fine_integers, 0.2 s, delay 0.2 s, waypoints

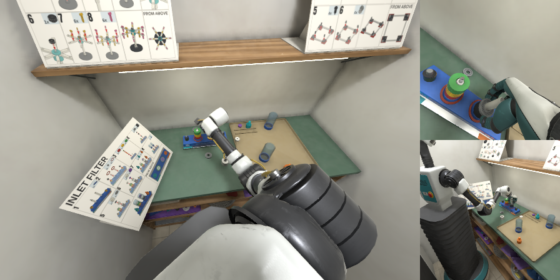R 515 -428 95, 0 0 -100, 88 -47 0, 35, tips 15 18 124, 24 67 126, 7 67 126, -10 40 65, -21 39 59. Base. Head -38 50. Camera 53 -52 720, 50 -39 -77, -62 -79 0
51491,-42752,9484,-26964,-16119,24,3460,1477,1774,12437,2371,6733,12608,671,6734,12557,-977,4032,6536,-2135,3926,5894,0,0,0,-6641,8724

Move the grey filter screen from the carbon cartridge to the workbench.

51493,-42744,11425,-26962,-16117,14,1960,1476,2319,12388,2311,6258,12522,668,6607,12508,-976,4035,6178,-2121,3929,5536,1,3,-7,-6611,8727
